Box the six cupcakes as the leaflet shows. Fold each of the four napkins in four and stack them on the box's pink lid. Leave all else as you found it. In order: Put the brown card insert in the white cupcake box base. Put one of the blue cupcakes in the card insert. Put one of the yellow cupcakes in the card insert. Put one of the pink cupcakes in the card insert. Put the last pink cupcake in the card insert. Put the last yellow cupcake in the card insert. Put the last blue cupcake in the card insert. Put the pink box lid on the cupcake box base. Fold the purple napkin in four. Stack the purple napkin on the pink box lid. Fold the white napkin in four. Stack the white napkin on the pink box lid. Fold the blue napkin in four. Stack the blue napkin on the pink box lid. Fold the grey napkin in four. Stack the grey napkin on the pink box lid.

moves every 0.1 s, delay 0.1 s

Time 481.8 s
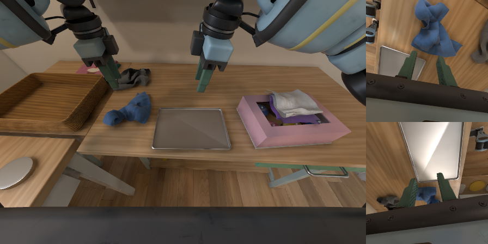C552 R512555324486599508504509400040e587528294 L443561336502600501485499599040e389523283 E500552

L490502504499499502500
L495501502
hold
hold
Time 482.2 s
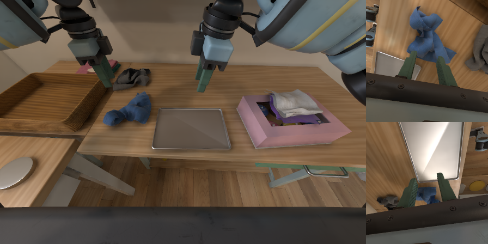C552 R512555324486599508504509400040e587528294 L439562338500600500483500599040e388523282 E500552

hold
L498503500500499500497
L496506501500497500500
L491512502500494500500
L487516503500491499500e491504494
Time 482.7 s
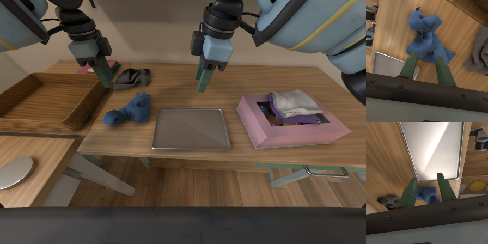C552 R511555324486599508504509400040e587528295 L437563338499600500480500598037e387525282 E500552

L483520503500489499500
L481522503500488500500
L481524503500488500500
L482525504500488500500
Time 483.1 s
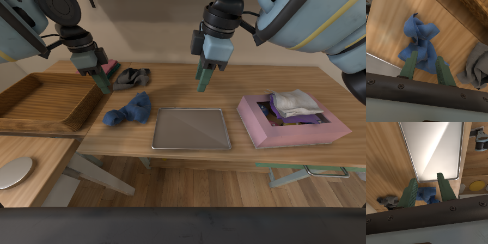C552 R511555324486599508504509400040e587527294 L430572339500600500464500593037e383528279 E500552

L484526503500490500500
L487527502500492500500
L491526501
L495523501
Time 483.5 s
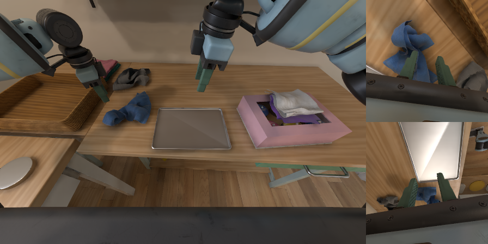C552 R511555324486599508504509400040e587527294 L424584340501600500451500587037e380534277 E500552

L498516500
L499509500
L499504500
hold
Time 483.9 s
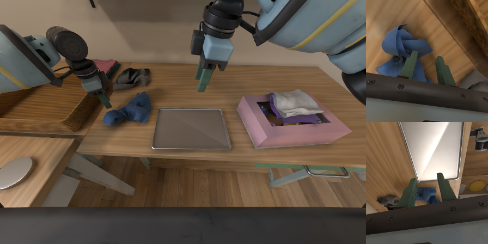C552 R511555324486599508504509400040e587527294 L422590340501600500451500587037e379536277 E500552

hold
L500499499500501500489e500497500
L499498498500504500500e499496499
L498496496500508500500e498496498
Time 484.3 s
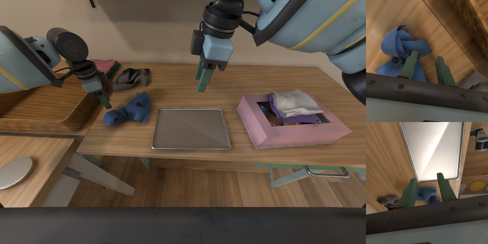C552 R512555324486599508504509400040e587527294 L422590340500600500453500588026e379535277 E500552

L498494494500511500500
L497492492501514500500
L496492491500516500500
L496492491500517500500
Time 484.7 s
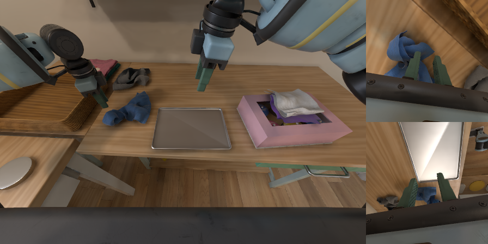C552 R511555324486599508504509400040e587527294 L421587337500600500469500595026e376534274 E500552

L496493492500517500500
L496493492500517501500
L497494491500517501500
L497496491500517500500
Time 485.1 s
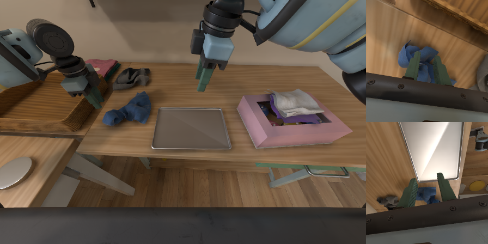C552 R511555324486599508504509400040e587527294 L419584333500600500495500600026e374534271 E500552

L496497492500517500500
L497498492500517500500e494497493
L497499492500516500500
L497499492500516500500
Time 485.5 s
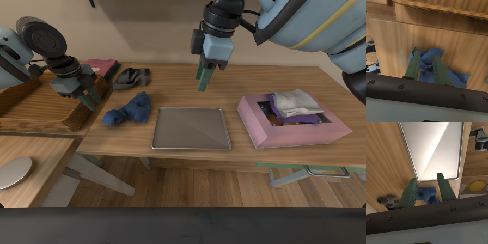C552 R511555324486599508504509400040e587527294 L418583330500600500521500598026e371533269 E500552

L497500492500517500500
L497500493500515500500
L498500493500513500500
L499500495500509500500
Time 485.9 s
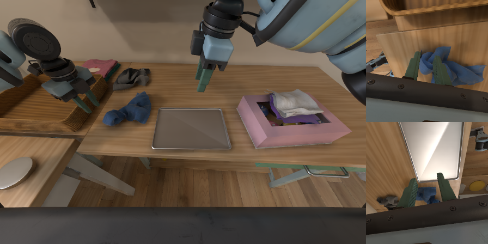C552 R511555324486599508504509400040e587528294 L417583327500600500544500590026e369534266 E500552

L499500497500505500500
hold
hold
hold
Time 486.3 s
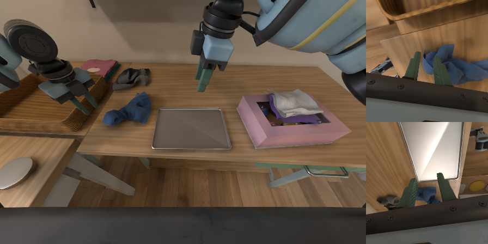C552 R512555324486599508504509400040e587528294 L417583325500600500550500587026e369534265 E500552

L500500501500499500514
L501501502500496500500
L502502504500493500500
L502502505500490500500
L503502506499487500500
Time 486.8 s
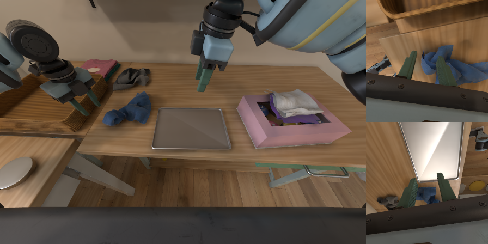C552 R511555324486599508504509400040e587527294 L417583327500600500543500590040e370535267 E500552

L503502507499485500500
L503503508500485500500e504497505
L503503508500485500500
L503502508500484500500
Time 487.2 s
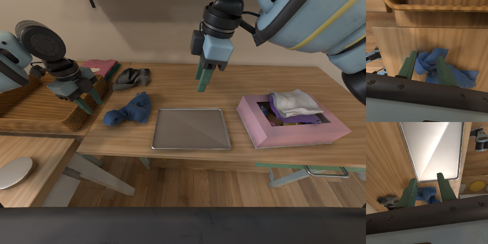C552 R511555324486599508504509400040e587527294 L418585330500600500522500598040e372534269 E500552

L503502508500484500500
L503503508500485500500
L504503507500485500500
L503503507500485500500
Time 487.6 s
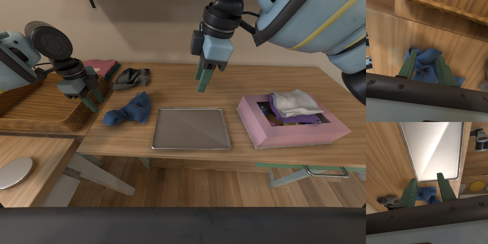C552 R511555324486599508504509400040e587528294 L420586333500600500498500600040e374535272 E500552

L503503508500485500500
L503505508500485500500
L503506507500485500500e504499504
L503509507500484500500e505499505
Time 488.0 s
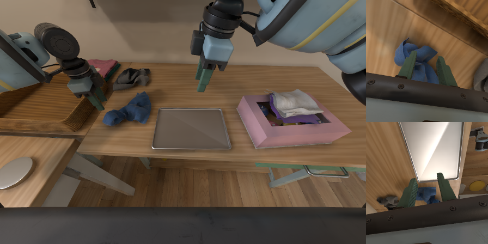C552 R511555324486599508504509400040e587528294 L421587337500600499475500597040e377535275 E500552

L503511507500485500500
L502515506500487500500
L501517505500488500500
L501518503500493500500
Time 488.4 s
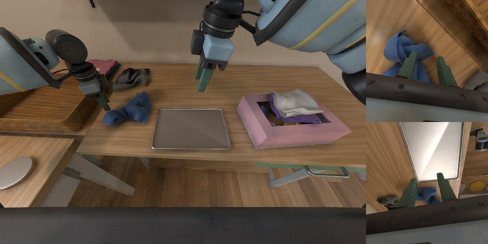C552 R511555324486599508504509400040e587527294 L422593339500600500455500589040e378537277 E500552

L501518501
L500513500
L500508500
hold
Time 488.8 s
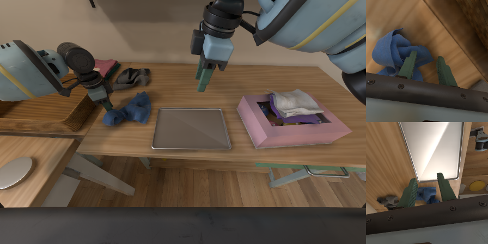C552 R511555324486599508504509400040e587527294 L422599340500600499451501587040e379539277 E500552

hold
L500500500
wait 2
L500502500
L500503500
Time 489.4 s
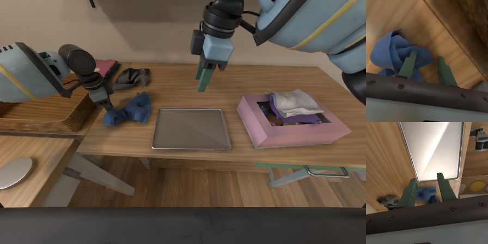C552 R511555324486599508504509400040e587527294 L422600340500600500451500587040e379540277 E500552

L500503500
L500503500
L500504500
L500504500
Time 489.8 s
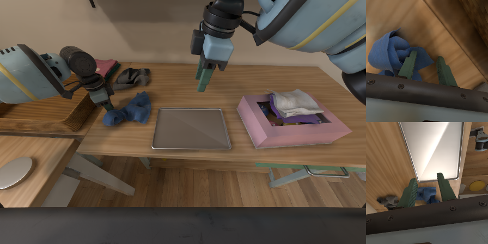C552 R511555324486599508504509400040e587527294 L422601340500600500451500587040e379540277 E500552

L500503500
L500503500
L500504500
hold
L500503500
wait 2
L500503500500500500494
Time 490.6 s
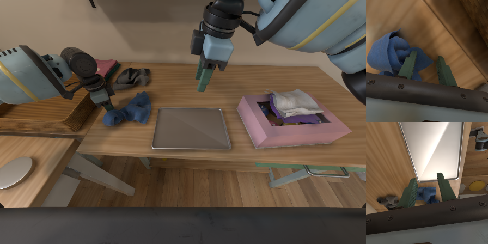C552 R511555324486599508504509400040e587527295 L422602340500600499451501587040e379540277 E500552

hold
hold
hold
hold
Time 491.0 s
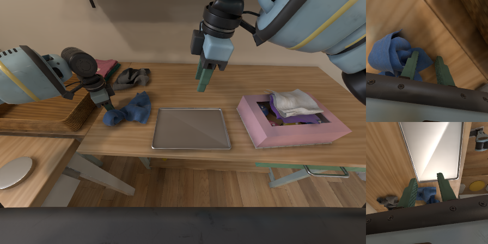C552 R511555324486599508504509400040e587527295 L422602340500600499451501587034e379540277 E500552

hold
hold
hold
hold
hold
hold
L499504500
hold
hold
L499503501
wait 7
L499504500
hold
L499503500
hold
hold
hold
L499504501501500500490
L499503501501500500490
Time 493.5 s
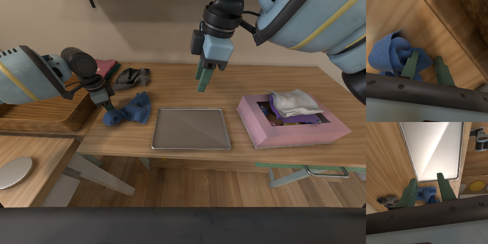C552 R511555324486599508504509400040e587527295 L422602340501600499451501587028e379541277 E500552

L499504500
L499504500500500501504
L499503500500500501497
hold
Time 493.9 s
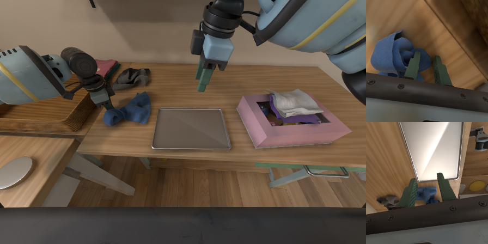C552 R511555324486599508504509400040e587527295 L422602340500600500451500587022e379540277 E500552

hold
hold
L499504500500500500493
hold
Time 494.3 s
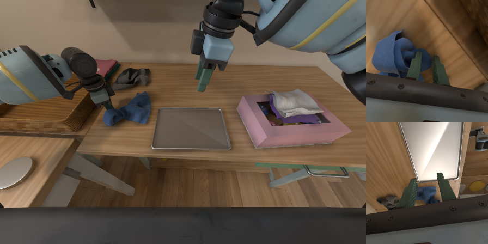C552 R511555324486599508504509400040e587527295 L422602340500600500452500587015e379541277 E500552

hold
L499503501
L499503501500499500495
hold
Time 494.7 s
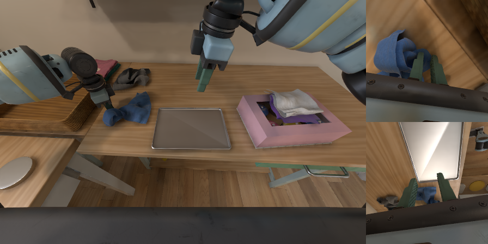C552 R511555324486599508504509400040e587527295 L422602340500600499451501587010e379541277 E500552

L499504500
hold
L499503500500500500496
hold
L499504500500500500504
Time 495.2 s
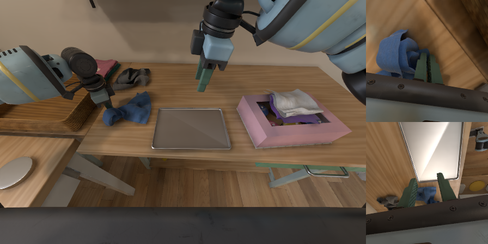C552 R511555324486599508504509400040e587527295 L422602340500600499451501587004e379541277 E500552

hold
L499503500500500500495
hold
hold
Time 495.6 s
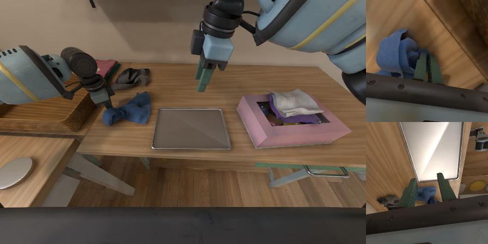C552 R511555324486599508504509400040e587527295 L422602340500600500451500587002e379541277 E500552

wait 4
L500500500
hold
L500496500
L501490499
L502486499
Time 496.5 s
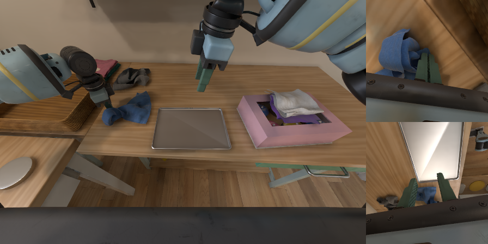C552 R511555324486599508504509400040e587527294 L422599340500600500451500587001e379540277 E500552

L502485499
L502484500
L502484500
L501486499
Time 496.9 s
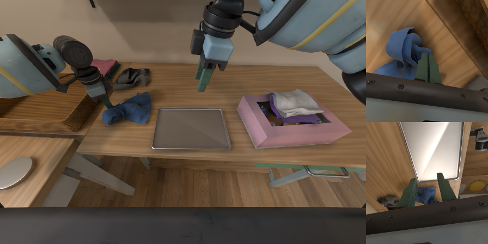C552 R511555324486599508504509400040e587527294 L423593340500600500451500587001e379537277 E500552

L501489499
L501492500
L501495500
hold
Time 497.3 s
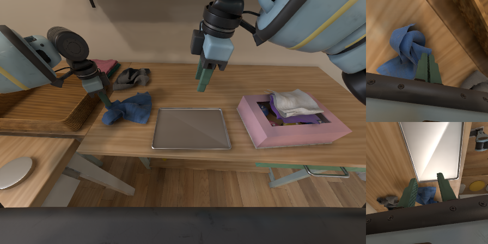C552 R511555324486599508504509400040e587527294 L424589339500600499451500587001e379536277 E500552

L500499500
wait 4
R500501500 L500499500
Re501499500 L500496500e500503500
Re501496499 L500492500e500504499
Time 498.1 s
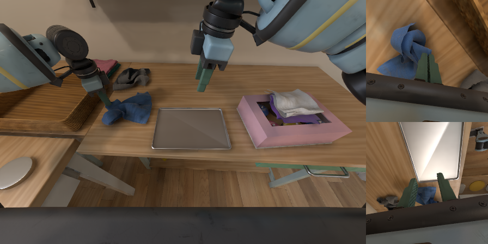C552 R511555324486599508504509400040e587527294 L424588339500600500451500587001e379537277 E500552

L500490500e502503501
R500502500e502495498 L500489500e501500499
Re502493498 L499487499e502497499
Re502490497 L499483500e502492499
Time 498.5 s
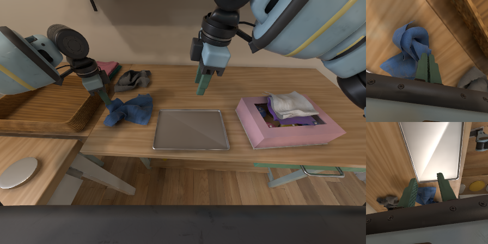C552 R511560326486599508504509400040e588530295 L424588341500600500451500587001e380541279 E500552

R500502500e502491497 L500483500e503491499
Re502491496 L500481500e504490499
Re501488495 L501477500501500500500e504486498
Re501488495 L500479499e504485497
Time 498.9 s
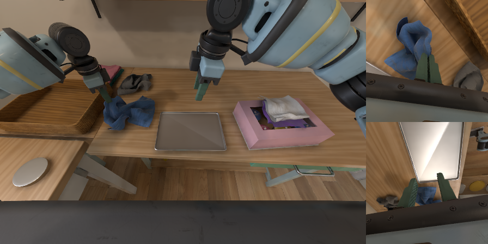C552 R512569329486599508504509400040e589534297 L424588344500600500451500587001e381545281 E500552

Re501488494 L499479500e505485497
R500501501e500487493 L500478500e506484497
Re499486492 L501478500e507483496
Re498485491 L500480500e507482495
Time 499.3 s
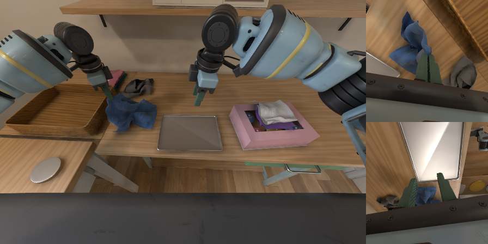C552 R512580335486599508504509400040e589539299 L424589350500600501451499587001e384549286 E500552

Re498484490 L500481500e508482495
Re497484489 L500483499e509483494
R500500500e495484488 L500485499e510483493
Re495486489 L500488499e510486494
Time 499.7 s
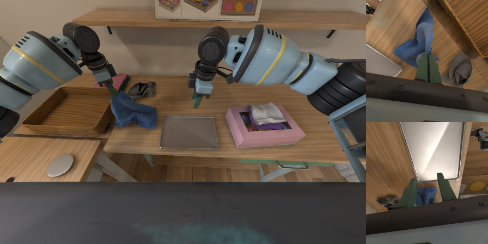C552 R512592345486599508504509400040e587544305 L424592360500600501451499587001e388553293 E500552

R500500500e496490491 L500491500e510491495
Re496494493 L500495500e509496497
R500498500 L500495500499500500500e508497498
R500498500 Le506501499
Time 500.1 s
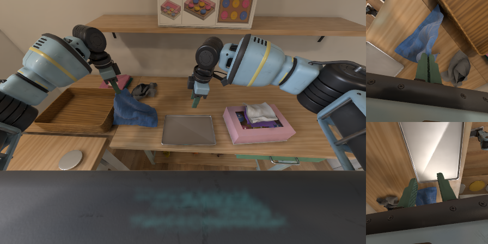C552 R512597351486599508504509400040e586545307 L424594366500600501451499587001e392555298 E500552

L500501499
L500501500
hold
hold
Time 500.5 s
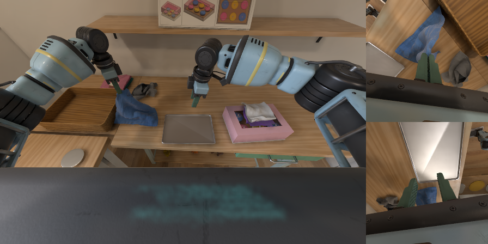C552 R512598352486599508504509400040e586546308 L424595367500600500451500587001e393557299 E500552

hold
hold
hold
hold
R501499500500500501500 L501495500500501499500
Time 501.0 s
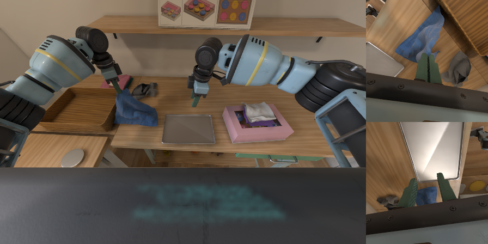C552 R512598352486599508504509400040e586546308 L424595367500600500451500587001e393557299 E500552

R502500499500500503500 L502491500
R504501499499500506500 L505484499501502498500
R506501499499500508500 L507477499502503497500
R508500498499501510500 L508471499502503496500e497483500
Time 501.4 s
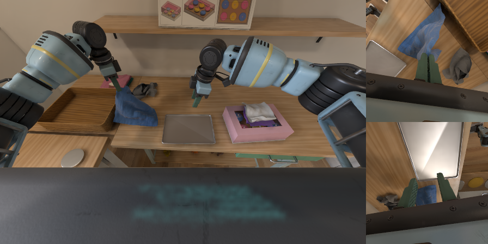C552 R513598352478597507503508400040e590548306 L426588367503600501454500589001e393555299 E500552

R509500498498501511500 L509468498502504495500e496477499
R509501498498500511500 L509467498502504495500e497478499
R509501498498500512500 L509468498502504495500e499482500
R509502498498500512500 L509469498502504495500e500484500
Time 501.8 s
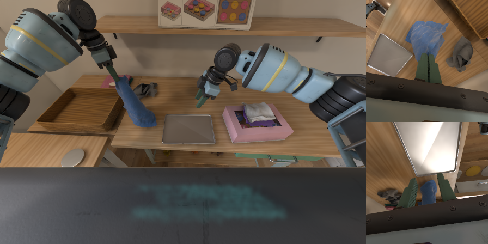C552 R517599351462592504501505400040e600553302 L429575366510599504459501591001e392546299 E500552

R509500498498500512500 L510467498502504495500e500480499
R509500498498500512500 L513468497502504495500e502481500
R510501498498501512500 L515471496502505495500
R510500498498501512500 L518472495502506494500
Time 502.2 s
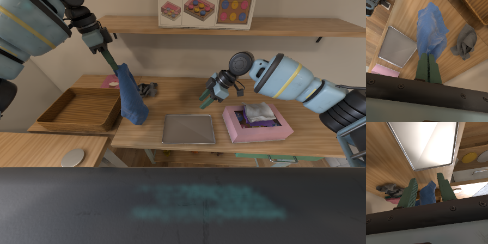C552 R521599350446584502500502400040e608559297 L435562365518598506465501594001e393538299 E500552

R510500498498500513500 L521474494502506493500e502485499
R510501498499500514500 L525477492502507493500e502485499
R510500499500500514500 L526479491502508493500
R509500499500500514500 L528482490502509492500
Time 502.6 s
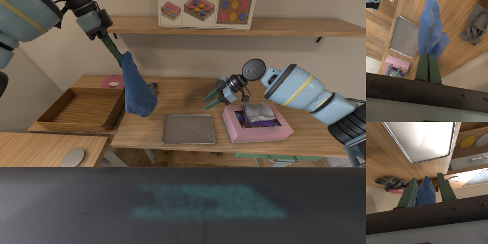C552 R525600349430571501500500400040e614565291 L445551362528596506475501597001e394534300 E500552

R509499499500500514500 L529484490501508492500
R510499499500500514500 L529485490501508492500
R510499499500500514500 L530485490501508493500
R510500499500500514500 L529485490501508493500
